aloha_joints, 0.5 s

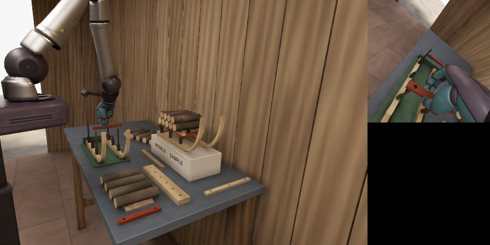R joints 14 38 11 130 -98 -30 24, 371 95 173, -1 1 -100, 31 95 0, 12, tips 15 34 124, 23 61 125, 6 61 125, -10 43 56, -22 42 51. Torso joints 847. Base. Camera -191 -846 465, 76 61 -24, 63 -77 4
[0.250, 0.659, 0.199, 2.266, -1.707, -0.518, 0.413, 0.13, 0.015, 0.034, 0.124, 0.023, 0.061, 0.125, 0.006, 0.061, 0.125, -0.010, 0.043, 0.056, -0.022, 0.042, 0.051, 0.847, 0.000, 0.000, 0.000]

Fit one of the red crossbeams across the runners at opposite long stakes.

[0.262, 0.726, 0.203, 2.250, -1.648, -0.506, 0.332, 0.00, 0.018, 0.060, 0.112, 0.021, 0.046, 0.120, 0.005, 0.049, 0.119, -0.010, 0.044, 0.056, -0.022, 0.042, 0.051, 0.847, 0.000, 0.000, 0.000]
